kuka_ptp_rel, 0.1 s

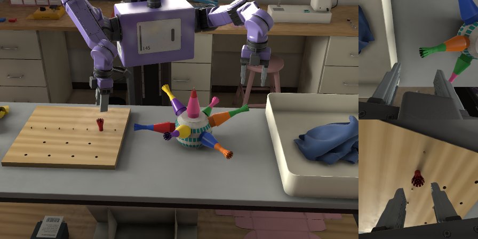R joints 160 29 9 115 -29 -67 130, 455 -312 131, 2 -14 -99, 99 13 0, 44. L joints 116 13 62 36 79 123 126, 653 204 255, 0 0 -100, -51 -86 0, 58. Torso joints 627. Base. Camera 1866 -440 940, -81 25 -53, 29 96 0

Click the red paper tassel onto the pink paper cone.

R: PTP_REL {A1 0.11, A2 0.03, A3 -0.07, A4 0.10, A5 -0.04, A6 0.05, A7 -0.01}
L: PTP_REL {A1 0.05, A2 -0.01, A3 0.00, A4 0.04, A5 -0.01, A6 0.02, A7 0.03}
